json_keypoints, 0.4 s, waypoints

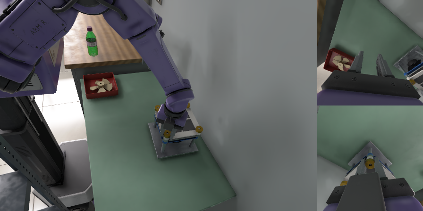R 489 -312 153, 0 0 -100, -82 57 0, 27. L 502 89 194, 0 0 -100, 44 -90 0, 40. Base. Camera 288 -655 696, 27 64 -71, 96 -27 13
{"right": {"points": [489.1, -311.5, 272.8, 508.6, -324.9, 152.8, 470.0, -298.2, 152.8]}, "left": {"points": [502.0, 88.9, 314.3, 515.1, 62.0, 194.3, 488.7, 115.8, 194.3]}, "base": [0.0, 0.0, 0.000]}

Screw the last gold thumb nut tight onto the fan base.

{"right": {"points": [489.7, -312.4, 271.7, 513.7, -335.1, 151.7, 466.1, -289.9, 151.6]}, "left": {"points": [502.1, 88.5, 314.2, 515.4, 61.6, 194.3, 488.9, 115.3, 194.2]}}
